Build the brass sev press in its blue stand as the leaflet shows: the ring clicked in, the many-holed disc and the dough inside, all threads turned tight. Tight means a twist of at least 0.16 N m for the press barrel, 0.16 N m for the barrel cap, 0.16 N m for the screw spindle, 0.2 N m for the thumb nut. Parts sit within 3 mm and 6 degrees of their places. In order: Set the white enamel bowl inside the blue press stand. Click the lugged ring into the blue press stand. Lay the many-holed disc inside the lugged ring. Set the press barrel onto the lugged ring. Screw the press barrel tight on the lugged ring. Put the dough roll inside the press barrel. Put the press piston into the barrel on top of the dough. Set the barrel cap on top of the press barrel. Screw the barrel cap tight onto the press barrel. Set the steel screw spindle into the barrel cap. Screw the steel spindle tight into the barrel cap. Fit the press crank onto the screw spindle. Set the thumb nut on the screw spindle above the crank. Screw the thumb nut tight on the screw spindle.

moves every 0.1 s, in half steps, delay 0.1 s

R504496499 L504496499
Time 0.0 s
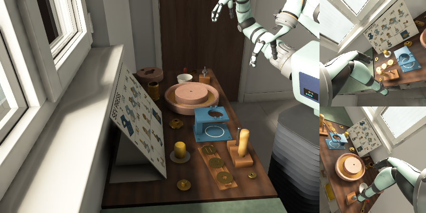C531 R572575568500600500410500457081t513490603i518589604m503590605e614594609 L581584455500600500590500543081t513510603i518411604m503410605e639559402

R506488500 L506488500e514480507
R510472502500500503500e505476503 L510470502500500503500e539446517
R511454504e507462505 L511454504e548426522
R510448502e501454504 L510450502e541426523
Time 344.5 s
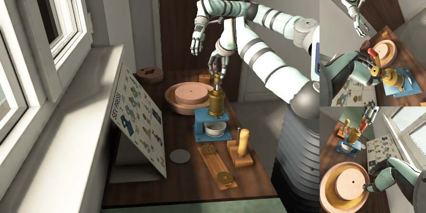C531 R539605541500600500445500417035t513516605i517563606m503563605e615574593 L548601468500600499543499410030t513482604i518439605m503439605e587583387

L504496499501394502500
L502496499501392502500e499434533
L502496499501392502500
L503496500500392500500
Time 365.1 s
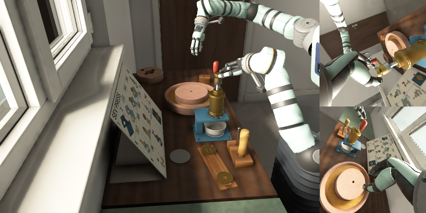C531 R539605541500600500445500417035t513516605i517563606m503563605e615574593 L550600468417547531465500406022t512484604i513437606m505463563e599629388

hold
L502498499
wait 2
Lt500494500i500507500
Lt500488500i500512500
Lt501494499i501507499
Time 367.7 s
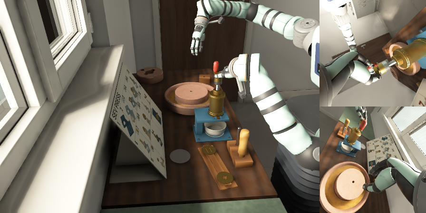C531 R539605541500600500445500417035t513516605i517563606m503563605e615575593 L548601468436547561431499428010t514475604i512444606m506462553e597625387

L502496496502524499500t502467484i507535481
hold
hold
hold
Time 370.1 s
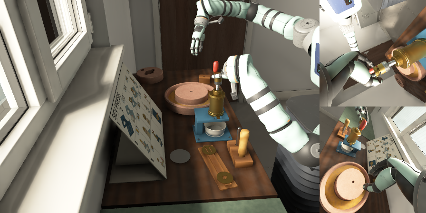C531 R539605541500600500445500417035t513516605i517563606m503563605e615575593 L548601468442548566424500435022t513485605i513437605m506464562e596623388

L507496502501468502500
L506498500501466502500
L504496502500468500500
L503496500500482500500
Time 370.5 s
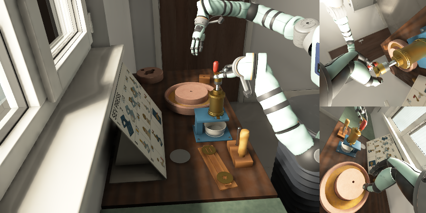C531 R539605541500600500445500417035t513516605i517563606m503563605e615575593 L549601468427547550443500418022t513485605i513437605m506464562e598627387

hold
hold
Lt500496500i500503500
Lt500491500i500509500
hold
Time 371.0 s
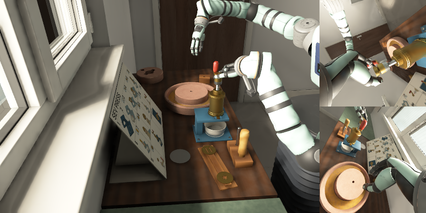C531 R539605541500600500445500417035t513516605i517563606m503563605e615575593 L548601468425547546447500415020t513483605i513438605m506464562e599627387

Lt501488497i501511497m500500499
Lt503477491i504523491m500500498
Lt504465482i506535481m500500497
Lt504463481i506536480m500500497
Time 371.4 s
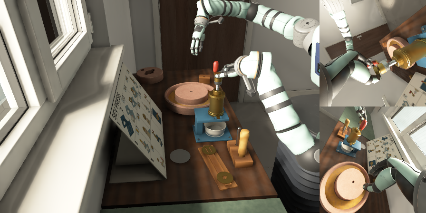C531 R539605541500600500445500417035t513516605i517563606m503563605e615575593 L548601468425547547447500415010t513476604i514444605m506464561e599627387

Lt505463481i506537479m500500497
Lm500500497
Lt505463480
Lm500500497
hold
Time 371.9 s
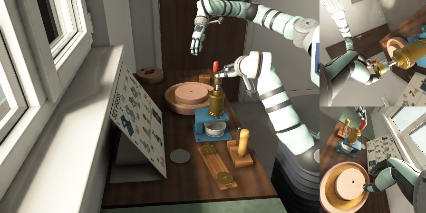C531 R539605541500600500445500417035t513516605i517563606m503563605e615575593 L548601468425547547447500415009t513476604i513444605m506464557e599627387

hold
L503498497500512500500m500499498
L502498496500528500500
L500498494500534500500
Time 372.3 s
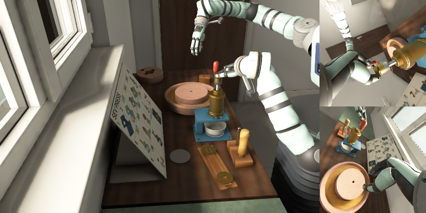C531 R539605541500600500445500417035t513516605i517563606m503563605e615575593 L548601468427547549444500417010t513476604i513444605m506463555e599627386

L500496494502534499500
L500496494502534499500
L502498496500532500500t504465481i508538478m500499499
L506496495500520500500
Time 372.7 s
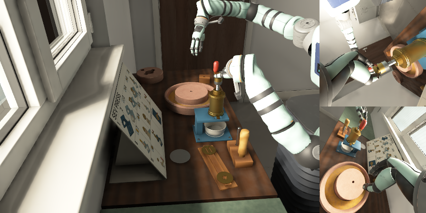C531 R539605541500600500445500417035t513516605i517563606m503563605e615575593 L548601468442547566425500434009t513474604i512443605m506463553e596623387

L508496493501508502500
L508496493t504466482i508535480
hold
Lt502474488i505528487
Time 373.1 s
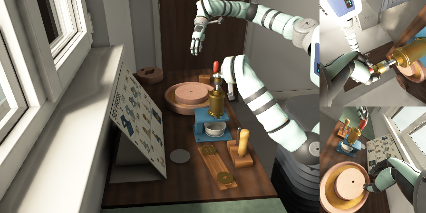C531 R539605542500600500445500417035t513516605i517563606m503563605e615574593 L548601469447547571420500440009t513474604i512444605m506462552e595622388

Lt501491497i502510497
Lt500501500i500499500
Lt500501500
Lt500501500i500499500
L505496496t500501500i500499500
Lt500505500i500495500m500501501
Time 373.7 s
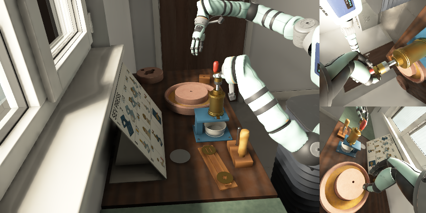C531 R539605541500600500445500417035t513516605i517563606m503563605e615574593 L548601468447547571420500441014t513478604i512441605m506462552e595622388

Lt500508500i500493500m500501505
Li501496500m500502506
Lt500503501i501500500m500501506
Lm500500505
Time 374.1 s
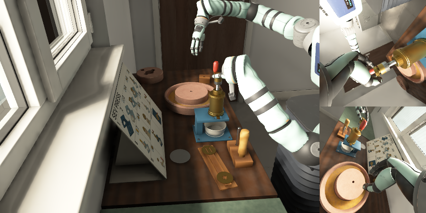C531 R539605541500600500445500417035t513516605i517563606m503563605e615575593 L548601468448547571420500441023t513484604i512435606m506463557e595622388

Lt500499500i500501500
Lm500500502
hold
hold
Lm500500501
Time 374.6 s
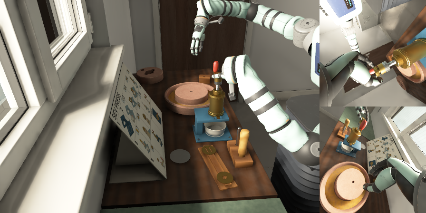C531 R539605541500600500445500417035t513516605i517563606m503563605e615575593 L548601468448547571420500441022t513484604i513437606m506464562e595622388

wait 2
L512488484
L523478469
L530474455499500498500
L531474447499496496500
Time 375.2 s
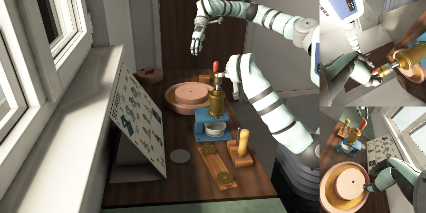C531 R539605541500600500445500417035t513516605i517563606m503563605e615575593 L551598464447547571420500440022t513484604i513437606m506464563e596621385

L524478439497478481500
L517484435495462467500
L512490429494454460500e534478439
L508492427496452459500e537472439
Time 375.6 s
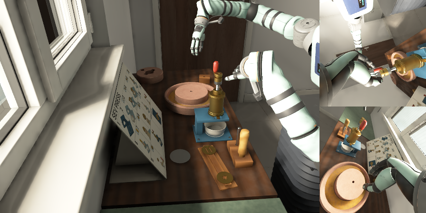C531 R539605541500600500445500417035t513516605i517563606m503563605e615575593 L555595450443558558434510425022t513484604i513437606m506464563e601617372

L506494428496452459500e538462437
L506494428494452460500e539454442
L505494427493452458500e541448446
L505494427494452457500
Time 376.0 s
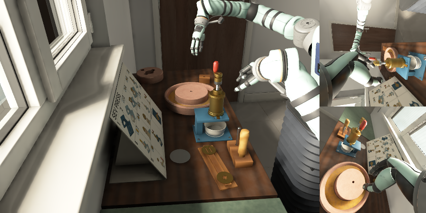C531 R539605541500600500445500417035t513516605i517563606m503563605e615575593 L556595433447578534472522407022t513484604i513437606m506464563e610610358

L505494427494450457500
L504494428494450460500
L502494426494452460500
L502494426493452458500
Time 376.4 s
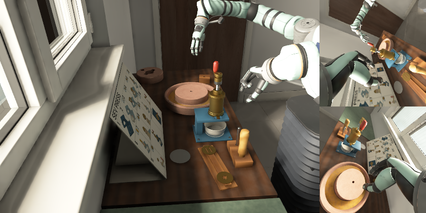C531 R539605541500600500445500417035t513516605i517563606m503563605e615574593 L557595416466593514515520403022t513484604i513437606m506464563e620596348

L502496426493452458500
L502496429493454461500
L503496442495462470500
L503496460497474479500
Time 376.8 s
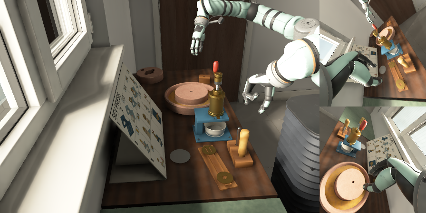C531 R539605541500600500445500417035t513516605i517563606m503563605e615574593 L558594400493600502551505414022t513484604i513437606m506464563e627583344

L503496479498486489500
hold
hold
hold
hold
